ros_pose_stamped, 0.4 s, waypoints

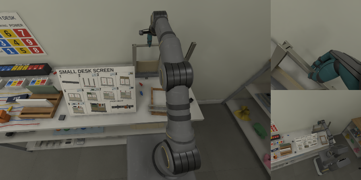R 668 25 282, 1 0 -100, 100 -4 1, 8, tips 12 28 105, 18 48 106, 4 49 105. Base. Camera 13 154 694, 59 -4 -81, -6 -100 0
pose: {position: {x: 0.6680, y: 0.0249, z: 0.2822}, orientation: {x: 0.720, y: 0.694, z: 0.004, w: 0.004}}
gripper: {position: 0.0079}
thumb: {thumb_x: 0.0124, thumb_y: 0.0275, thumb_z: 0.1050}
index: {index_x: 0.0183, index_y: 0.0476, index_z: 0.1057}
middle: {middle_x: 0.0036, middle_y: 0.0485, middle_z: 0.1053}
base: {forward: 0.0000, left: 0.0000, turn_left: 0.000}

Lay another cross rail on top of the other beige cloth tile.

pose: {position: {x: 0.6689, y: 0.0248, z: 0.2194}, orientation: {x: 0.720, y: 0.694, z: -0.001, w: -0.008}}
gripper: {position: 0.0000}
thumb: {thumb_x: 0.0144, thumb_y: 0.0365, thumb_z: 0.1020}
index: {index_x: 0.0177, index_y: 0.0416, index_z: 0.1037}
middle: {middle_x: 0.0030, middle_y: 0.0455, middle_z: 0.1044}
base: {forward: 0.0001, left: 0.0000, turn_left: 0.000}
